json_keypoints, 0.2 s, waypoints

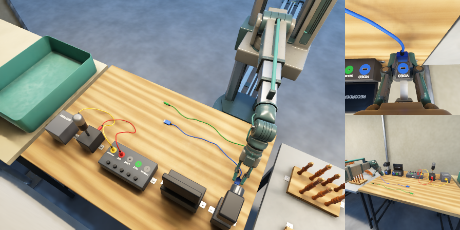R 809 139 54, 57 0 -82, 0 100 0, 20. Base. Camera 1201 61 954, -49 -28 -83, -49 87 -1
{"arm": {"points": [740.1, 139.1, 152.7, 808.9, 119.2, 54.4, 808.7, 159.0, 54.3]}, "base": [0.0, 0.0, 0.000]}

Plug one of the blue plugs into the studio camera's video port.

{"arm": {"points": [740.1, 139.3, 152.7, 808.8, 129.1, 54.4, 808.8, 149.1, 54.4]}}
